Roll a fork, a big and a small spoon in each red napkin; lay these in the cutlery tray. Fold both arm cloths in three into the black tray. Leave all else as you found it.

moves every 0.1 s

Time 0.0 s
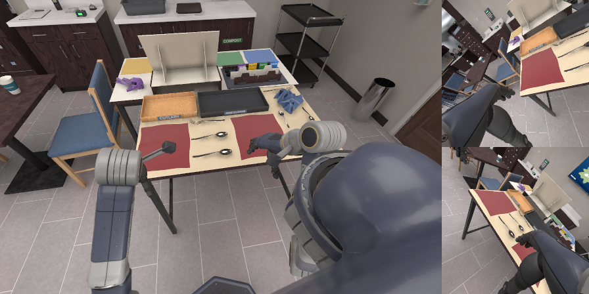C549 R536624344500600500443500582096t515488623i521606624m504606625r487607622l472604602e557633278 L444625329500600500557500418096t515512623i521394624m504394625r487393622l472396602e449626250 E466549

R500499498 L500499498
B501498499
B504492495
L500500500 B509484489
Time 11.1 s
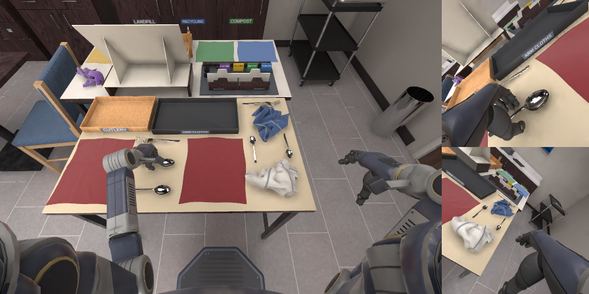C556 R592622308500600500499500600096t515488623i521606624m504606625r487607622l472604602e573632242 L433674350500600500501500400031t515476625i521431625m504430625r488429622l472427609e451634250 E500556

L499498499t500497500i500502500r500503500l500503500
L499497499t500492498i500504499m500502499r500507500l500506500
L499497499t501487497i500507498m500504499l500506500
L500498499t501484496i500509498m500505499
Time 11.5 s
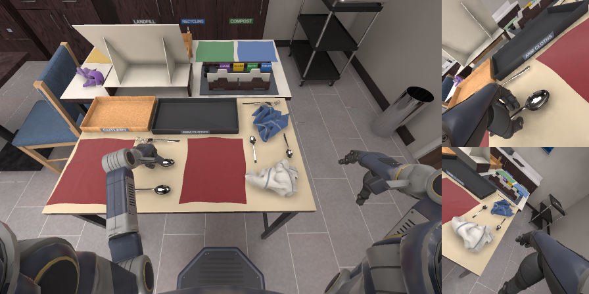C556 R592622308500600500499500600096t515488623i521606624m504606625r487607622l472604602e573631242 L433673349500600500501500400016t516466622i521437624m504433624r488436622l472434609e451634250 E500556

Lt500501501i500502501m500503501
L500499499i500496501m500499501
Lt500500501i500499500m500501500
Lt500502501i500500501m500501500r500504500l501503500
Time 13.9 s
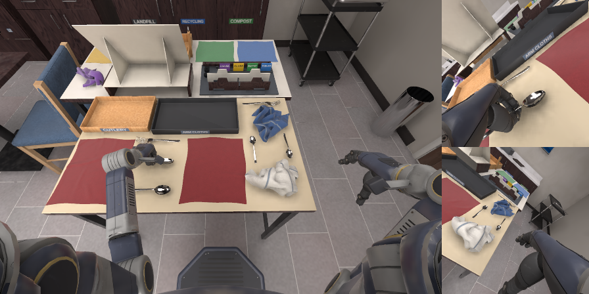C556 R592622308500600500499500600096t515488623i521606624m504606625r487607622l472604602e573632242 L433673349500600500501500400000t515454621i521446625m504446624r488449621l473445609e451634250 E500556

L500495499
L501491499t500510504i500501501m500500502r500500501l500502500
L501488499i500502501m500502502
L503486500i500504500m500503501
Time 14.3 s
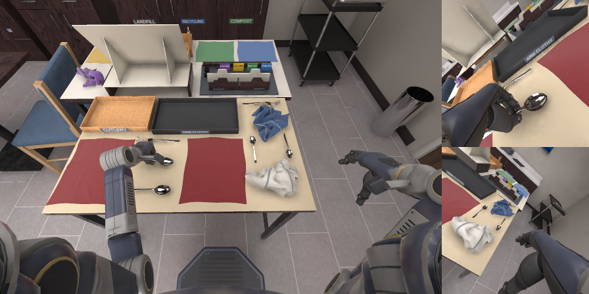C556 R592622308500600500499500600096t515488623i521606624m504606625r487607622l472604602e573632242 L433669349500600500501500400000t515462624i521446626m504447626r488449622l472447609e451634250 E500556

L506485500t501496499i500503499m500501499
L513485501t501487496i499506498m500502499
L519486502t502481493i499508497m500503498r500504500l500503500
L525488502t501487495i499507497
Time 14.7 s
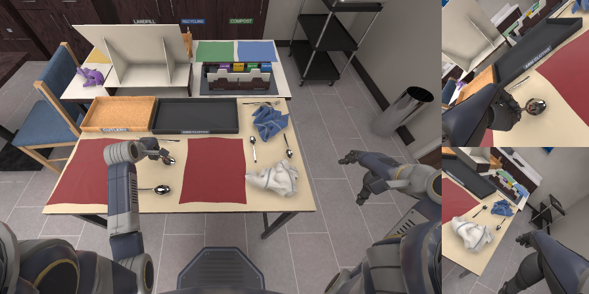C556 R592622308500600500499500600096t515488623i521606624m504606625r487607622l472604602e573632242 L440663350500600500501500400000t515456623i521448625m504449624r488451622l472449610e451634251 E500556

L530490502t502489496
L534493502
L536497502
L537499502
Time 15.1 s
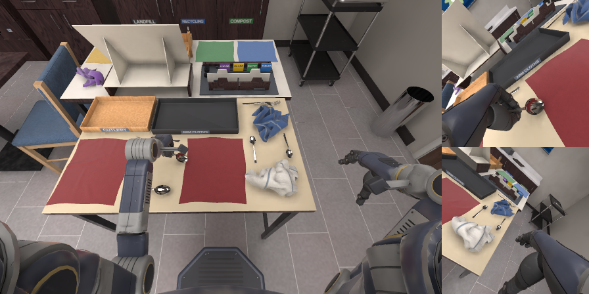C556 R592622308500600500499500600096t515488623i521606624m504606625r487607622l472604602e573632242 L455661352500600500501500400000t514455623i521448625m504449624r488453622l472450609e451634251 E500556

L537500502
L537500502
L537500501
L537500501
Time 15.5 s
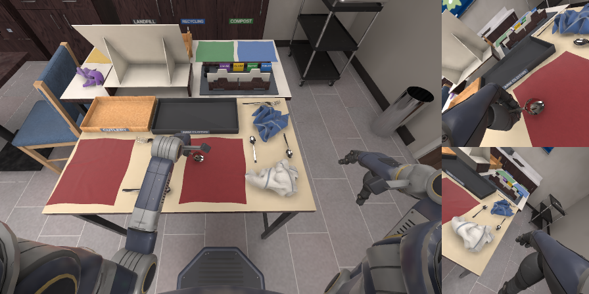C556 R592622308500600500499500600096t515488623i521606624m504606625r487607622l472604602e573632242 L471661353500600500501500400000t514455623i521447625m504449624r488453622l472450609e451634254 E500556

L536500502
L535501502
L533502501500499500500
L528504501500498500500
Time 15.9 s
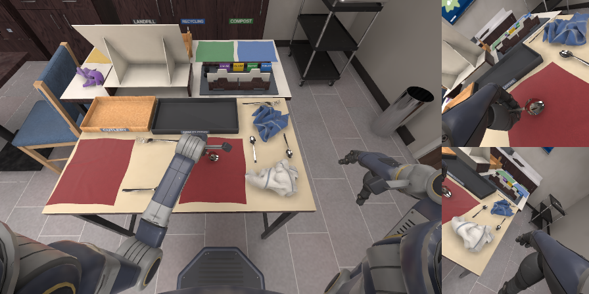C556 R592623308500600500499500600096t515488623i521606624m504606625r487607622l472604602e573632242 L485662354500600500502500400000t514455623i521447625m504449624r488453622l472450609e453633259 E500556

L523506501500498499500
L519506501500498499500
L516506500500498500500
L511505500500498500500t502489496
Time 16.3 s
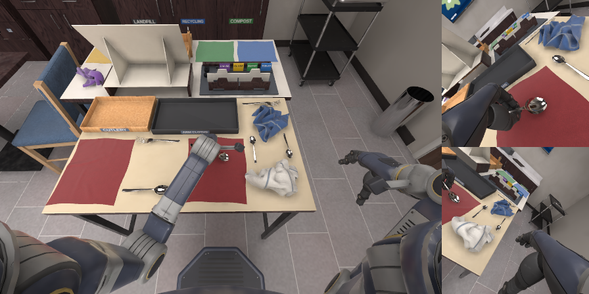C556 R592623308500600500499500600096t515488623i521606624m504606625r487607622l472604602e573632242 L495665355500600500506500400000t514455623i521447625m504449624r488453622l472450609e455632263 E500556

L507503500m501502499
L503501500500499500500
Lt503488495i500509496
hold
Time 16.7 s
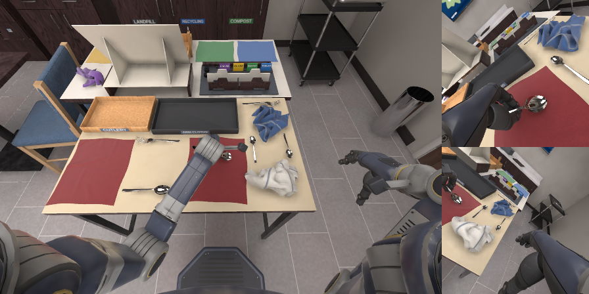C556 R592623308500600500499500600096t515488623i521606624m504606625r487607622l472604602e573632242 L496666355500600500507500400000t515455623i521447625m504449624r488453622l472450609e456632264 E500556

Li499509497
hold
hold
L501500499t502488495i499510496m500503499
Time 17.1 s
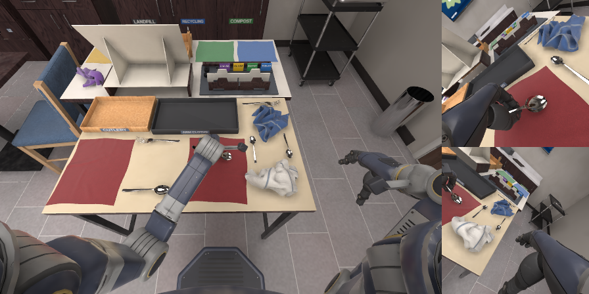C556 R592623308500600500499500600096t515488623i521606624m504606625r487607622l472604602e573632242 L496666355500600500507500400000t515455623i521447626m504449624r488453622l472450609e456632264 E500556

L504500498
L507501498501501500500
L509503499501502500500
L507505499
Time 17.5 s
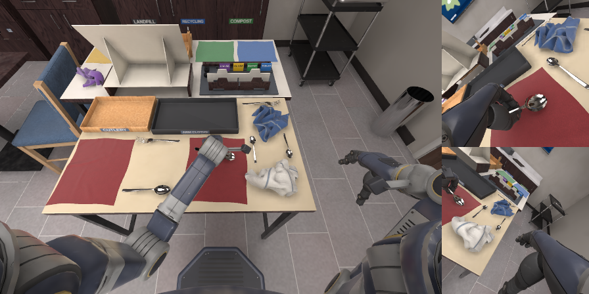C556 R592623308500600500499500600096t515488623i521606624m504606625r487607622l472604602e573632242 L500667355500600500505500400000t514455623i521447626m504449625r488453622l472450609e457632264 E500556

L504506499500501500500
L501508499t502493497i500507497m500502499
L500508499500501499500t502497499i500505498m500501500
L500508499
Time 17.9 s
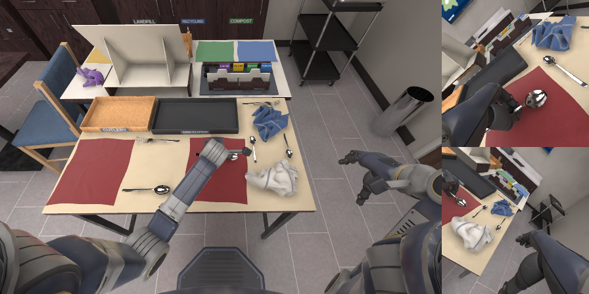C556 R592623308500600500499500600096t515488623i521606624m504606625r487607622l472604602e573632242 L500671355500600500504500400000t515456623i521447625m504449625r488453622l472450609e457632264 E500556

L500508499
L500506499
L500503499500501500500
L499501499
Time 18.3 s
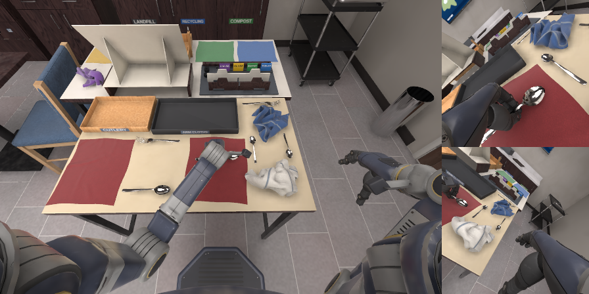C556 R592623308500600500499500600096t515488623i521606624m504606625r487607622l472604602e573632242 L501673355500600500503500400000t515456623i521447625m504449625r488453622l472450609e456632264 E500556

hold
hold
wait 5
Lt501497499i499503499m500499500r500499500l500499500
Lt501503500i500498500m500495500r499493500l499495500
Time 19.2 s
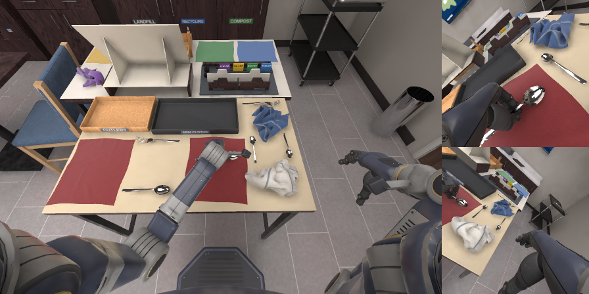C556 R592623308500600500499500600096t515488623i521606624m504606625r487607622l472604602e573632242 L501673355500600500503500400000t515456623i521447626m504448625r488452622l472450609e456632264 E500556

Lt500510501i500492500m500491500r500490500l499489500
Lt500512501i500490500m500490500r500487500l500486500
Lt500509501i500493500l501491500
Lr500494500l501495500
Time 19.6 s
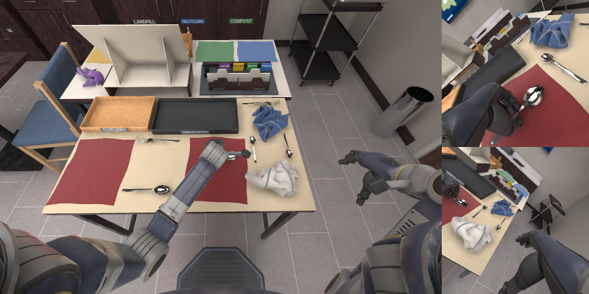C556 R592623308500600500499500600096t515488623i521606624m504606625r487607622l472604602e573632242 L501673355500600500503500400015t515468624i521438625m504438625r487439622l472436609e456632264 E500556

hold
hold
Lt500508500i500493500m500493500r500492500l500492500
hold
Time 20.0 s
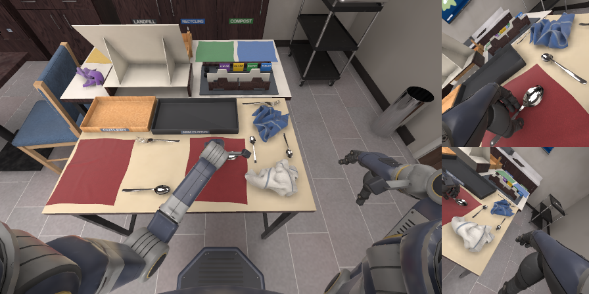C556 R592623308500600500499500600096t515488623i521606624m504606625r487607622l472604602e573632242 L501673355500600500503500400019t515470624i521436625m504436625r487435622l472433610e456632264 E500556

Li500494500
hold
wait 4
L499498499
L499495499
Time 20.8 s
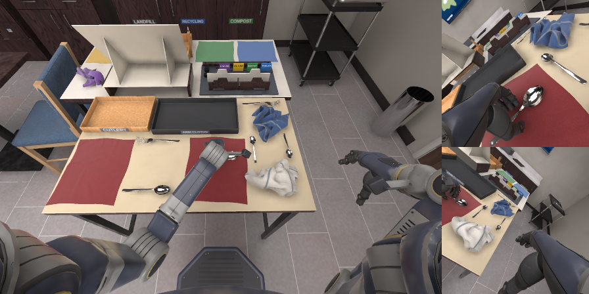C556 R592623308500600500499500600096t515488623i521606624m504606625r487607622l472604602e573632242 L501673355500600500503500400031t515476624i521430625m504431625r487429622l472428609e456632264 E500556

L499491499
L499487499
L498484499
L496483499
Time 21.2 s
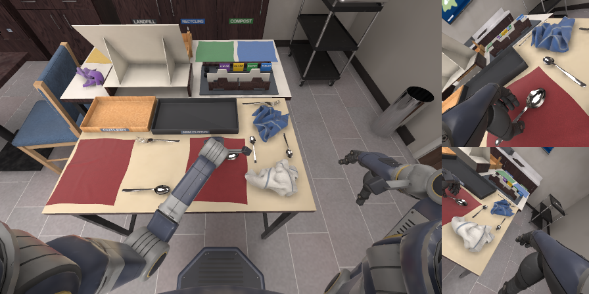C556 R592623308500600500499500600096t515488623i521606624m504606625r487607622l472604602e573632242 L500668355500600500503500400031t515476624i521430625m504431625r487429622l472428609e457632264 E500556

L489480496500502501500
L482477493500504501500
L474475491500505500500
L468475489500506500500t500501500i500499500m500499500l500499500
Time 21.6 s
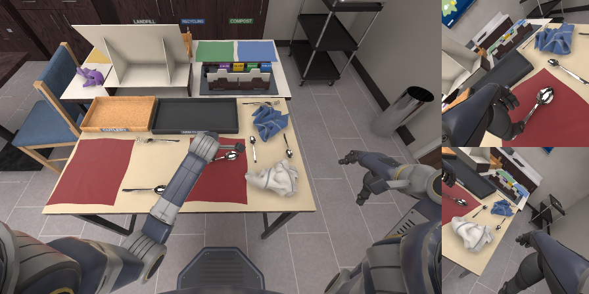C556 R592623308500600500499500600096t515488623i521606624m504606625r487607622l472604602e572632242 L493658352500600500498500400031t515476624i521430625m504431625r487429622l472428609e455632262 E500556

L462480487500506500500
L459485486500507500500t500502500i500498500m500497500r500498500l500498500
L456491485500506500500
L454495484500506500500t500503500i500498500m500497500r500497500l500497500
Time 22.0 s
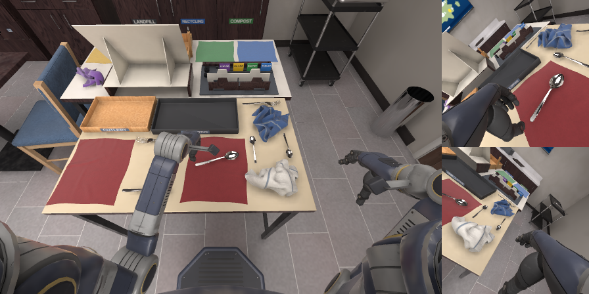C556 R592622308500600500499500600096t515488623i521606624m504606625r487607622l472604602e573632242 L476652347500600501489501401035t515478624i521428625m504428625r487428622l472426609e451634253 E500556

L452497484500506500500
L452497484500506500500t500503500i500498500m500498500r500498500l500498500
L455497484500506500500i500498500
L460497486499505501500r500499500l500499500
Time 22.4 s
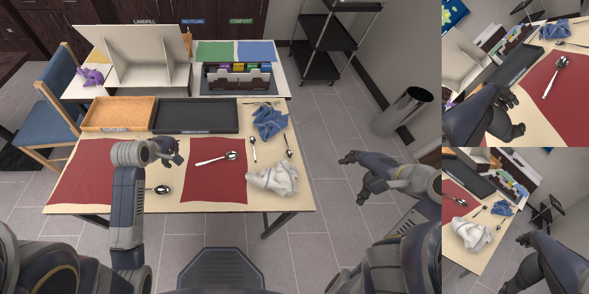C556 R592622308500600500499500600096t515488623i521606624m504606625r487607622l472604602e573631242 L458651341500600501481501402039t514480624i521426625m504426625r487425622l472423610e451634246 E500556

L470498490499504501500
L481498493
L491499496500501500500
hold
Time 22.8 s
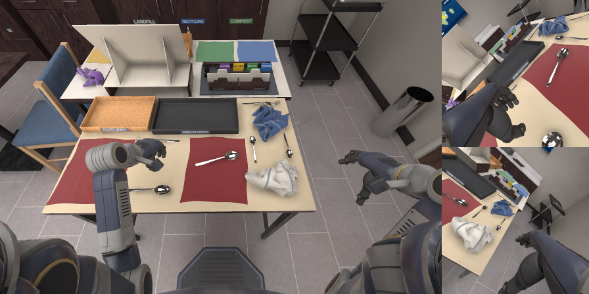C556 R592622308500600500499500600096t515488623i521606624m504606625r487607622l472604602e573631242 L447650337500600500476500403041t514481624i521425625m504425625r487425622l472423610e451634245 E500556

L499500499
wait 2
Ri499500500m500493500r500499500
Ri497500500m500467494r500480501l501492504
Ri495500500m501445473r501448487l503463506
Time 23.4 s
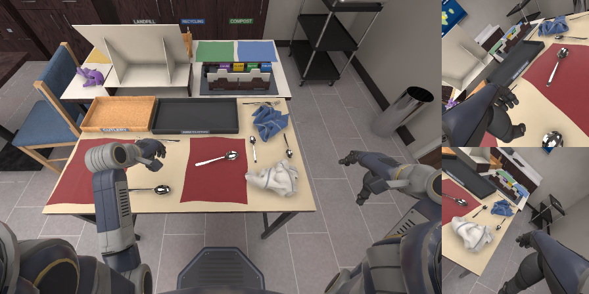C556 R592622308500600500499500600096t515488623i520606624m504593625r487601622l472602603e573631242 L447650337500600500476500403041t514481624i521425625m504425625r487425622l472423610e451634246 E500556

Rm502451457r502438457l507439486
Ri497500500m502474462r502460448l506448460
Rr502488462l504475456
Rm500497492r501499488l500497472
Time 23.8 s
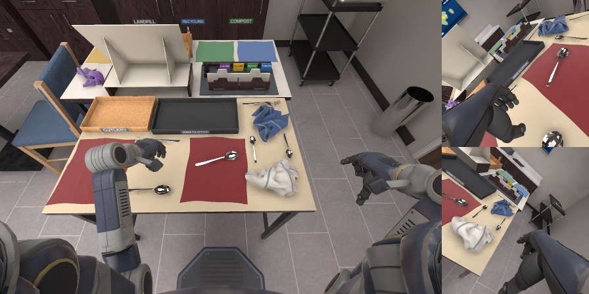C556 R592622308500600500499500600072t515488623i516605624m506544582r490540575l479538578e573632242 L447650337500600500476500403041t514481624i521425625m504425625r487425622l472423610e451634246 E500556

Rm500500494r500500498l500500492
Rt500501500m500500496r500500498l501500498 L501500499
R497501503500498500500r500500498l501500498 L504501501
R494503507500495500500t500503501i500497501r500500497 L509502502500499500500
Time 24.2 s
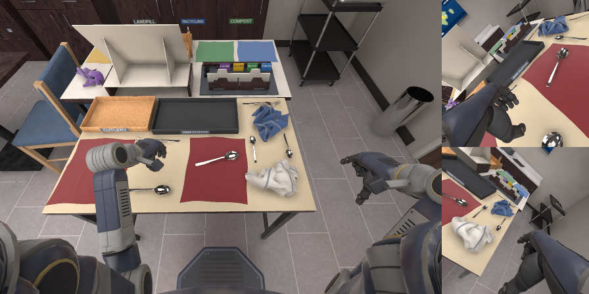C556 R592623308500600500499500600071t515489623i515605624m506544575r490540568l479538562e573631242 L447650337500600500476500403041t514481624i521425625m504425625r487425622l472423610e451634246 E500556

R490506514500490500500 L516504505500498500500
R486509520500486500500t500504501i500496501l500501499 L523507507500498500500
R483511524501484500500t500508502i500493502m500500499 L528508509500497500500
R482512526501483500500t500504500i500495500m500501500 L530508510500497500500
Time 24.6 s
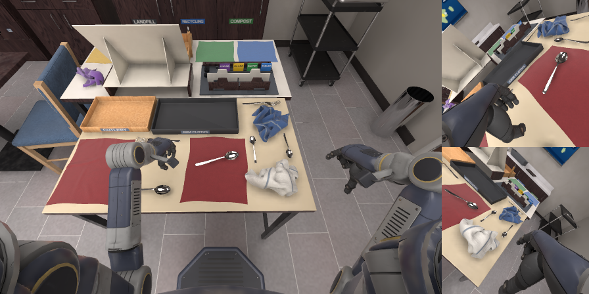C556 R586627317500600500479500598063t515494625i515600625m506543574r490540566l479539559e576631244 L457653341500600500479500402041t514481624i521425625m504425625r487425622l472423610e451634246 E500556

R482512527500483500500t500505501i500493501m500500499 L530508510501497500500
R482511527501483500500t500516502i500484502m500500497r500501498l500500498 L530508510501497500500
R481511526501483500500t500503499i500498499m500499500r500501500l500500501 L530509510500497500500
R481512526501483500500t500498499i500502499m500500501r500500501l500500501 L530509510500496499500
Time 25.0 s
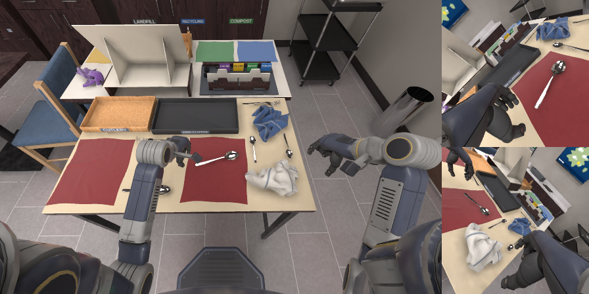C556 R578632329500600499455501589045t515506626i515587627m506543572r490540565l479539559e584628249 L470657345499600500484500401041t514481624i521425625m504425625r487425622l472423610e450634249 E500556

R482512526501483500500t500495498i500505498m500500502 L530508510500496499500
R482511526501482500500t500501499i500498496 L529508509500497500500
R481511526501482500500i500496496 L528508509501497500500
R481512526500483501500t500504497i500494492 L526509508501497500500
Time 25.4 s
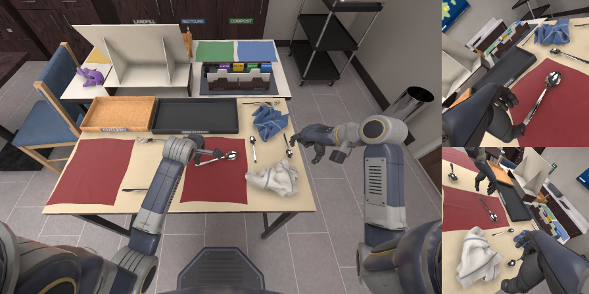C556 R570637341501600500432501574048t515503624i515588623m506543574r490540566l479539560e591624258 L483661350500600500489500401041t514481624i521425625m504425625r487425622l472423610e452633255 E500556

R480513524500483501500t500506493 L520511505500498500500
R478513523501483500500t500505493i500496492 L513511504500498500500
R477514522501483500500t500503493i500497494 L508512502
R477515521501483500500t500505491i501496493 L504513500500499499500
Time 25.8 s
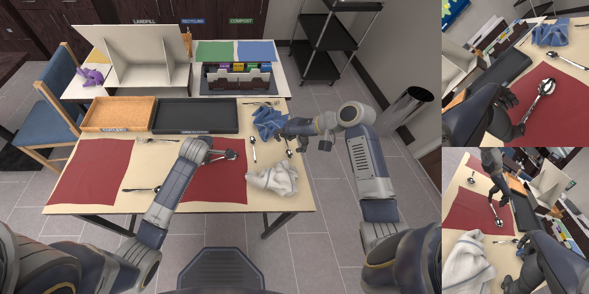C556 R561644352500600499416500554039t516509617i515582613m506543574r490540566l479539560e595619270 L490666352499600500492500400041t514481624i521425625m504425625r487425622l472423610e453633258 E500556

R477515521501483500500t500505492i501497495 L502514499500499499500
R477514520501483500500t500505493i500495496 L502514499
R478514519501484500500t500504496 L502511501501499500500
R481514516501486500500t500505498i500496500 L501509502501498500500
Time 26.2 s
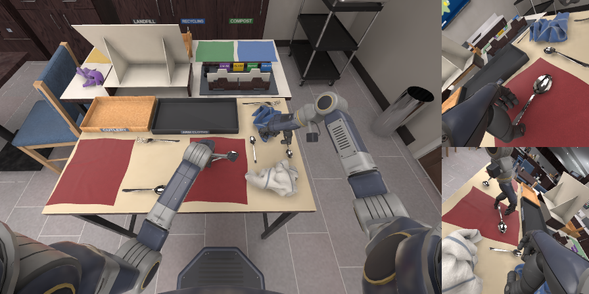C556 R551651361500600500405500530029t516516607i516576607m506543574r490540566l479539560e593613283 L491672352500600500494500400041t514481624i521425625m504425625r487425622l472423610e453633258 E500556

R484513512500489500500t501504499 L500505505
R487512509500491500500t501504499i501496499m500500499r500500499l500500499 L500502508
R489512507501492500500t501502500i501497500m500500501r499500500l500499500 L499500510
R489513506501492500500t500502500i500497499m500500499r500500499 L499499510500499500500
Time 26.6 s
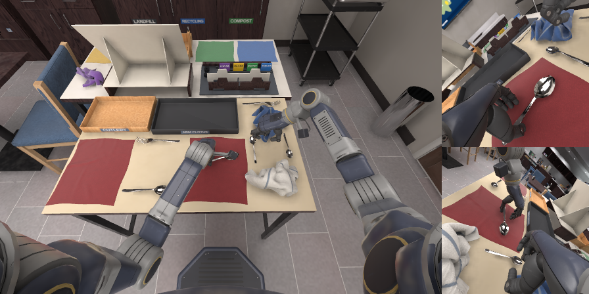C556 R546657366500600500401500515023t517520606i517572607m506543574r490540566l478539559e589610291 L492674356500600500495500400041t514481624i521425625m504425625r487425622l472423610e454633260 E500556

R489512506500492500500t500509498i501490497m500500498r500501498l501500498 L500499510
R490511506500492500500t500503500i500495500m500501500r500500501l501500500 L500499510
R490511505501493500500t501503500m500500501r500500501 L499499510
R491510505501494500500l500500501 L499499508500499500500
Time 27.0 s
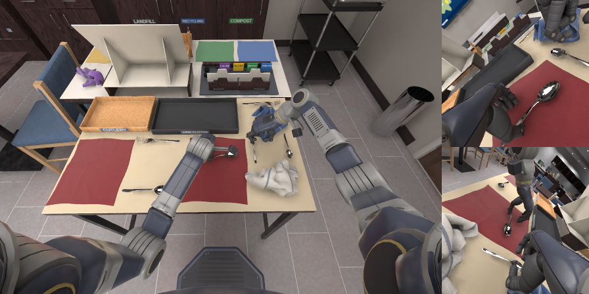C556 R541662369500600500400500504015t517525606i517566607m506544574r490540566l479539559e584607297 L492673361500600500496500400041t514481624i521425625m504425625r487425622l472423610e455632264 E500556

R494507503500495500500t501502501i500500501 L500499506
R496504501500497500500t500501499i501496499m500500499r500500499 L500500503
Rt500505498i501493497m500500497r500500497l500500498
R499500499t500501500i500499500m500500501r500500501l500501500
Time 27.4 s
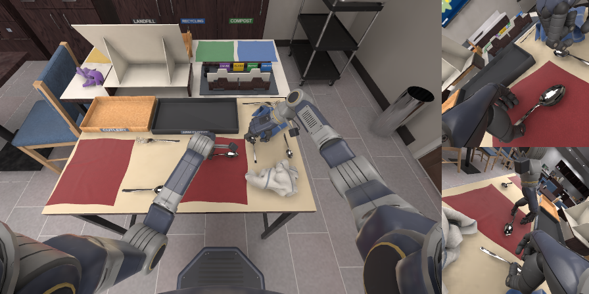C556 R539665370500600500400500499010t517528605i518563606m506544573r490540565l479539559e582606300 L492674363500600500496500400041t514481624i521425625m504425625r487425622l472423610e456631266 E500556

Ri499503501m500500502r500500501l500500501
Ri499504502
hold
hold
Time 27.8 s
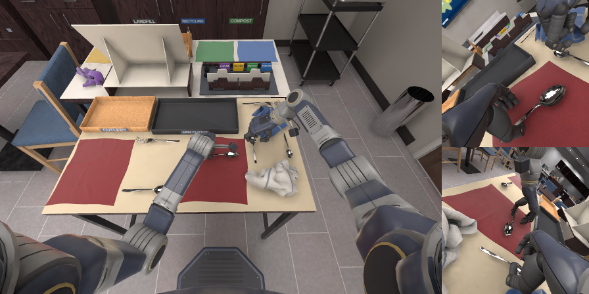C556 R539665370500600500400500499012t517528606i517566608m506543574r490540566l478539560e582606300 L492674363500600500496500400041t514481624i521425625m504425625r487425622l472423610e456631266 E500556

R499498498
hold
hold
hold
R499501498 L499498498
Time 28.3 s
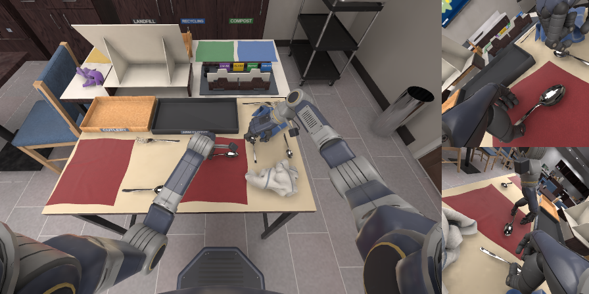C556 R539665370500600500400500499012t517528606i517566608m506543574r490540566l478539560e582606300 L492673363500600500496500400041t514481624i521425625m504425625r487425622l472423610e456631266 E500556

R498504499i500499500 L499497496
R498507500t500501500 L499495494
R498509500 L499492493500501500500
R498510500t500503499i500497499m500500499r500500499l501500499 L498486494
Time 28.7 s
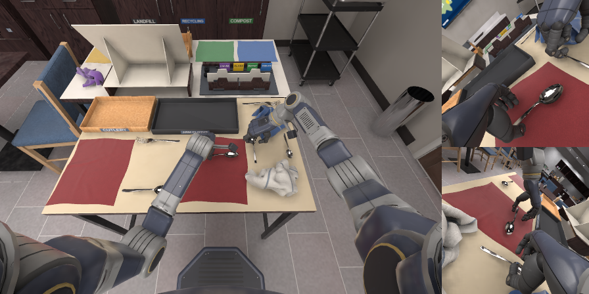C556 R539668370500600500400500499011t518529606i517565608m506543574r490540566l478539560e580606300 L491671361500600500496500400041t514481624i521425625m504425625r487425622l472423610e455632265 E500556

R498511499t500501500i500499500m500500499r500500501l501500500 L496482494500501500500
R498511499t500502499i500498499r500500499l500500499 L492480494500502500500
R499510499t500500501i500501500m500500501r500500501l500500501 L487480492
R499508499i500501500 L477481488500503500500
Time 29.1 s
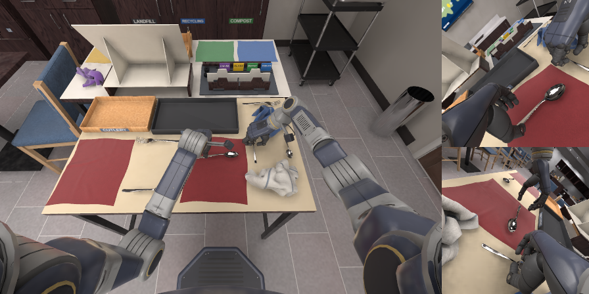C556 R538673370500600500400500499008t518530606i518564607m506543574r490540566l479539560e578606301 L487662358500600500493500400041t514481624i521425625m504425625r487425622l472423610e454632263 E500556

R499506499i500500501 L467483484500505500500
R499504499i500499500 L460485480500506500500
R500504499i500499500l500500499 L456486478499506500500
R500504499 L455487478499506500500
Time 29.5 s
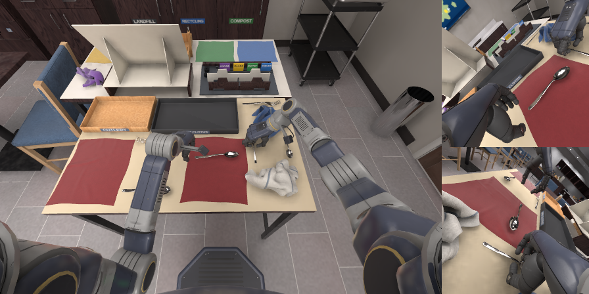C556 R538675371500600500400500499009t518530607i518564608m506543574r490540567l479539560e577606301 L472657351500600500486500401041t514481624i521425625m504425625r487425622l472423610e451633254 E500556

R500504499 L456487478500506500500
R499504499 L458487479500505500500
R499504498500499500500 L462488481500505500500
R500502498 L471491486500504500500
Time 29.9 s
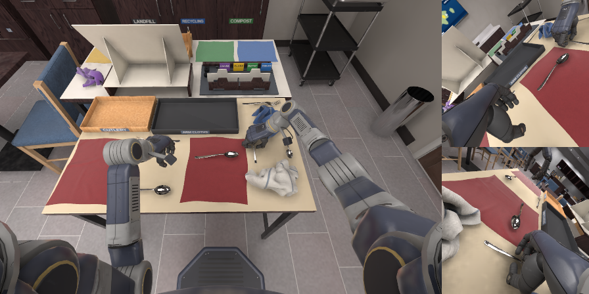C556 R538678371500600500400500498009t518530607i518564608m506543574r490540567l478539559e576606302 L454651342500600500478501403041t514481624i521425625m504425625r487425622l472423610e451634248 E500556

R500501499 L481494491500503500500
L491497495
hold
hold
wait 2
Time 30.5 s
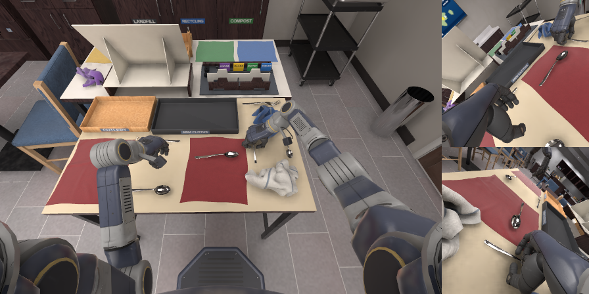C556 R538678371500600500400500498009t518530607i518564608m506543574r490540567l478539559e575606302 L449650339500600500475500403041t514481624i521425625m504425625r487425622l472423610e451634247 E500556

L501500499
hold
hold
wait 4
R500500499
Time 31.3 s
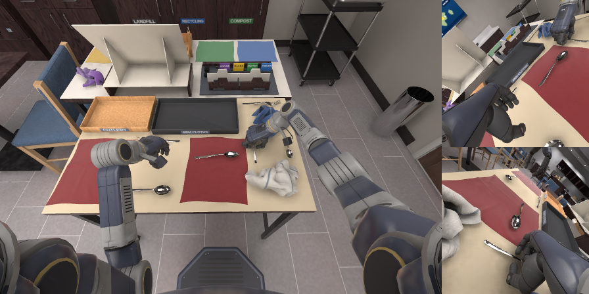C556 R538678371500600500400500498009t518530607i518564608m506543574r490540567l478539559e575606302 L449650339500600500475500403041t514481624i521425625m504425625r487425622l472423610e451634247 E500556

hold
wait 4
R500500498
hold
Rt500505500i501495500
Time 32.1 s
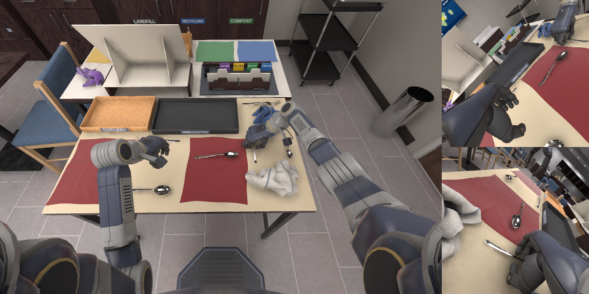C556 R538679371500600500400500498009t518530607i518564608m506543574r490540567l478539559e575606302 L449650339500600500475500403041t514481624i521425625m504425625r487425622l472423610e451634247 E500556

hold
Ri500495500
Ri500495500
Rt500501500i500495500
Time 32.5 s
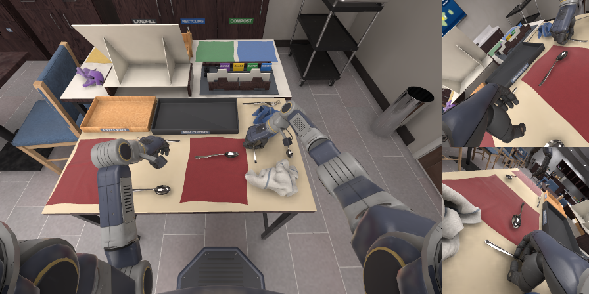C556 R538679371500600500400500498001t518535607i518558608m506543574r490540567l478539559e575606302 L449650339500600500475500403041t514481624i521425625m504425625r487425622l472423610e451634247 E500556

Rt500502500i501495500
Rt500503500i501495500
Rt500503499
Rt500500499i500499499r500500499
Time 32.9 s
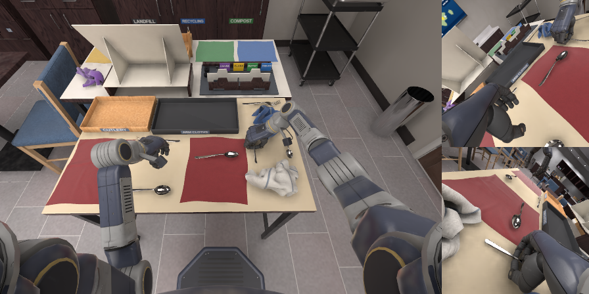C556 R538679371500600500400500498000t518537607i519553609m506543574r490540567l478539559e575606302 L449650339500600500475500403041t514481624i521425625m504425625r487425622l472423610e451634247 E500556

R500500499t500503498i500496498m500500498r500500498l500500499
Rt501504498i501495497m500500497r500500497l501500497
Rm500500497r500500497
Rt501504498i501496498m500500497r500500497l501501497
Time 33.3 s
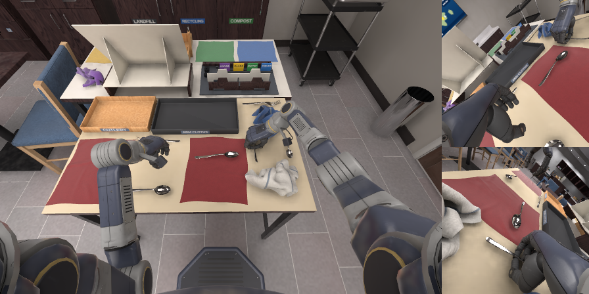C556 R538679371500600500400500498000t518539606i520550607m506543572r490540564l479539557e575606303 L449650339500600500475500403041t514481624i521425625m504425625r487425622l472423610e451634247 E500556

R500500498m500500497r500500497
Rm500500497r500500497l501501498
R500501499t500504498m500500497r500500497l500500498
Rm500500497l500500498
